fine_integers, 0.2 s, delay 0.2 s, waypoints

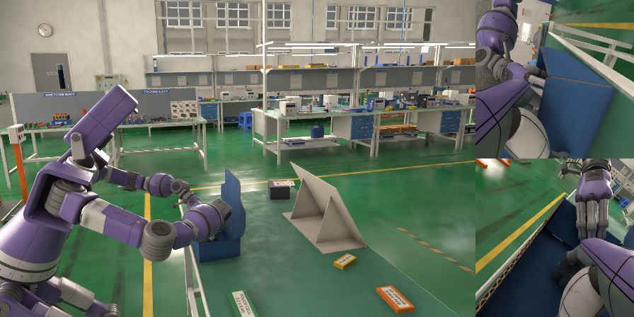R 548 -43 17, 1 1 -100, -3 100 1, 58, tips 16 10 124, 20 85 125, 4 81 125, -13 83 122. L 563 111 44, 65 -22 -73, 12 98 -18, 29, tips 15 -23 124, 21 -68 125, 4 -65 125, -12 -63 122. Base. Camera 332 -1288 691, 25 94 -24, 97 -26 -2
54757,-4263,1684,-467,31340,166,5842,1552,956,12362,2047,8515,12546,435,8079,12496,-1276,8313,12161,56323,11078,4436,649,24049,-2763,2871,1543,-2253,12392,2073,-6797,12479,430,-6452,12468,-1235,-6256,12154,0,0,0

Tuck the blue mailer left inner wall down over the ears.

54650,-4414,123,-499,31410,-25,5667,1551,1160,12393,2050,8513,12589,429,8152,12553,-1275,8317,12160,56409,11209,3875,805,23459,-2918,286,1667,-3432,12199,2071,-5708,12303,431,-5732,12368,-1235,-5737,12154,27,24,5
